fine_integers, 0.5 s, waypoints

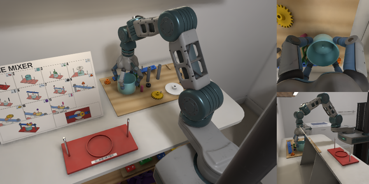R 630 101 71, 0 0 -100, 70 71 0, 90, tips 0 -54 157, 54 0 157, 0 55 157, -54 0 157. Base. Camera -136 424 736, 66 -34 -66, -41 -91 6
63018,10083,7119,-11858,-29080,23,8972,0,-5366,15696,5443,0,15742,0,5506,15737,-5437,0,15731,0,0,0

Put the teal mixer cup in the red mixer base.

57263,14731,13136,-11648,-29183,18,7453,0,-4153,15500,3582,0,15442,0,3548,15433,-3476,0,15376,35,0,-3
